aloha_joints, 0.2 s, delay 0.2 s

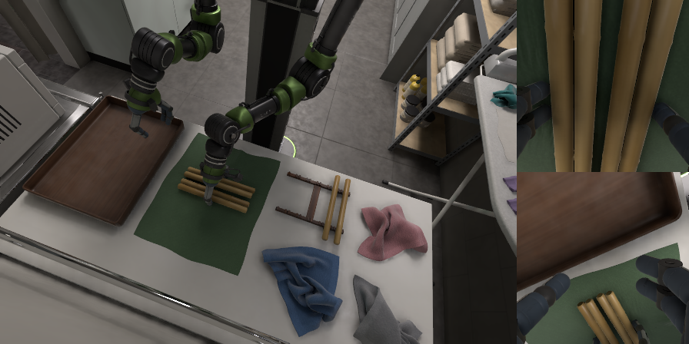R joints -3 -2 124 -15 -84 -160, 481 -228 999, 0 0 -100, -94 35 0, 60, tips 0 -39 145, 12 38 147, -12 38 147. L joints -29 12 85 -21 -62 -146, 551 -4 867, 0 0 -100, 100 0 0, 91, tips 0 54 146, 12 -55 147, -12 -54 147. Torso joints 709. Base. Camera 864 177 1628, -48 -8 -87, -32 94 9
[-0.513, 0.204, 1.477, -0.367, -1.075, -2.552, 0.72, 0.000, 0.054, 0.146, 0.012, -0.055, 0.147, -0.012, -0.054, 0.147, -0.055, -0.039, 2.165, -0.258, -1.475, -2.797, 0.47, 0.000, -0.039, 0.145, 0.012, 0.038, 0.147, -0.012, 0.038, 0.147, 0.709, 0.000, 0.000, 0.000]

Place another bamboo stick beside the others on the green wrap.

[-0.513, 0.204, 1.475, -0.368, -1.074, -2.551, 0.61, 0.000, 0.048, 0.146, 0.012, -0.049, 0.147, -0.012, -0.047, 0.147, -0.055, -0.038, 2.165, -0.258, -1.475, -2.797, 0.47, 0.000, -0.039, 0.145, 0.012, 0.038, 0.146, -0.012, 0.038, 0.146, 0.709, 0.000, 0.000, 0.000]
